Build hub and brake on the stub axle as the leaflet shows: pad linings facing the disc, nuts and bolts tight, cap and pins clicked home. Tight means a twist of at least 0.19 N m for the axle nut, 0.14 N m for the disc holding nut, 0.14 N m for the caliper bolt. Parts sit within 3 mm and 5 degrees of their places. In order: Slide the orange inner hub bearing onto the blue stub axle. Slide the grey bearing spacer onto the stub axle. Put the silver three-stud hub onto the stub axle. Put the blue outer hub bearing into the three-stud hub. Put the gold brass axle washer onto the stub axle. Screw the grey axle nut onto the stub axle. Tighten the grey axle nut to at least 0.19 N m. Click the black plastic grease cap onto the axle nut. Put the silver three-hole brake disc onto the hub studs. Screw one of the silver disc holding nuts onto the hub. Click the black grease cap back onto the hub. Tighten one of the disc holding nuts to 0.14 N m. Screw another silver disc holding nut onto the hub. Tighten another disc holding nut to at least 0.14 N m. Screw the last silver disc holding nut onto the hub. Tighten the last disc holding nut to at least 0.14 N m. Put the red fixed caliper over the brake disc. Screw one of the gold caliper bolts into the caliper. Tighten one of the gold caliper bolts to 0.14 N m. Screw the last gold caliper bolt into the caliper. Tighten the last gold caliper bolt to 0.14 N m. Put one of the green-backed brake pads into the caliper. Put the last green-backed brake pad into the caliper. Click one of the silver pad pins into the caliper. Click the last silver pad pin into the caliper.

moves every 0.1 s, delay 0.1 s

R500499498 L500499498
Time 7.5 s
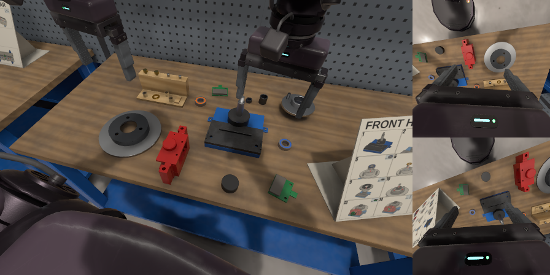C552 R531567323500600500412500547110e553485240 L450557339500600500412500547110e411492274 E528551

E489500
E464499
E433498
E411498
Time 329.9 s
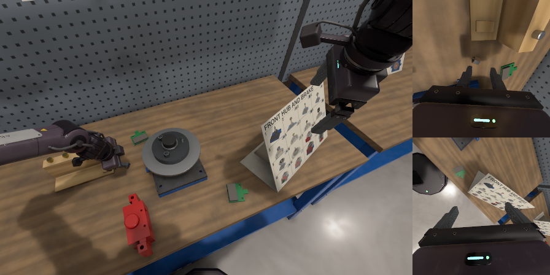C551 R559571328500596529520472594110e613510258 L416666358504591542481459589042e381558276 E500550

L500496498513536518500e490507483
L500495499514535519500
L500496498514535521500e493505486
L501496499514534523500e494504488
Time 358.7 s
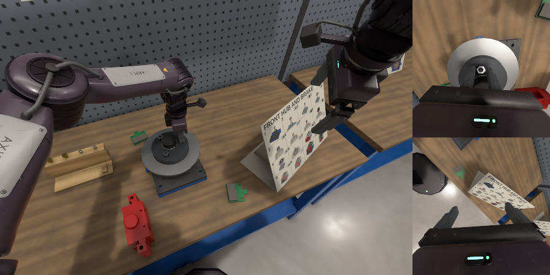C551 R558571328500596529520472594110e612510257 L476647369500600500540500409027e439549309 E500550

L499500498499446500500
L500500499499446500500
L502499500500445500500
L502499499500445500500
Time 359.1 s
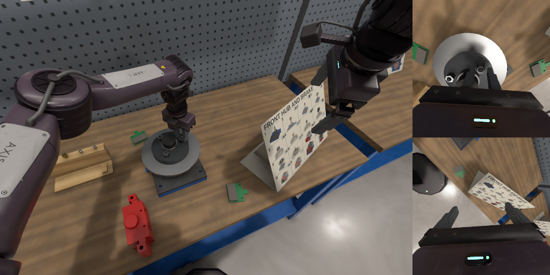C551 R558571328500596529520472594110e612510257 L477647370500600500595500469027e439555309 E500550

L500500498500446500500e505505500
L499500498500446500500e505499500
L499499498500445500500
L499499498500445500500e505501501
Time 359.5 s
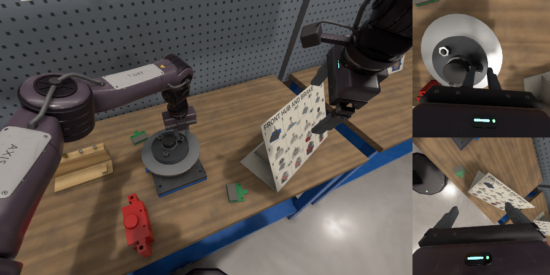C551 R558571328500596529520472594110e612510257 L477647370501600500587500549027e439556309 E500550

L497499497500445500500e504498501
Re498499503 L497498497500446500500
L495500497500445500500e500501500
L496501497499445500500e504498500
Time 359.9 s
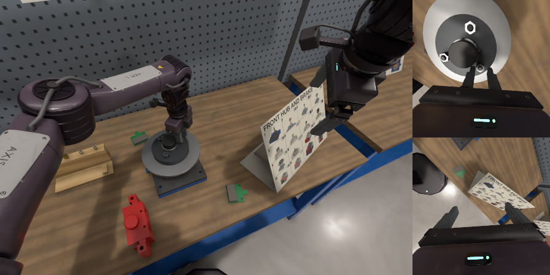C551 R559571328500596529520472594110e612510257 L476648369500600500521500598027e438556309 E500550

L498497499500445500500e505499500
L499502497500446500500e504504500
L499504497500449500500
L499503498500468500500e506504500
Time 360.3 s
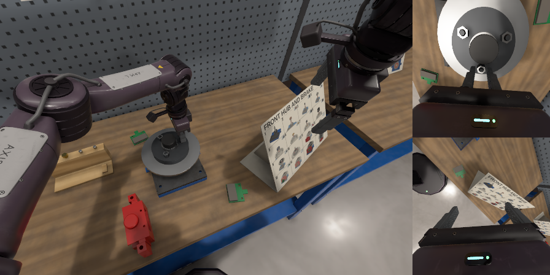C551 R558571328500596529520472594110e612510257 L476648369500600500444500583027e438557309 E500550

hold
L499498498500499500500
hold
L499500498
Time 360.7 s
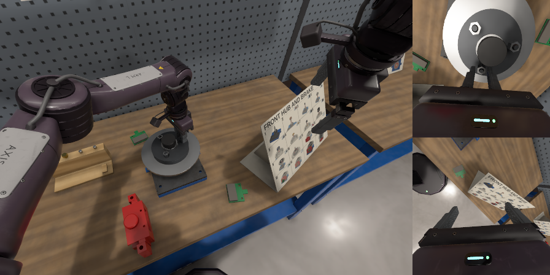C551 R558571328500596529520472594110e612510257 L476648369500600500436500577027e438556309 E500550

hold
L499500498500500500473
hold
hold
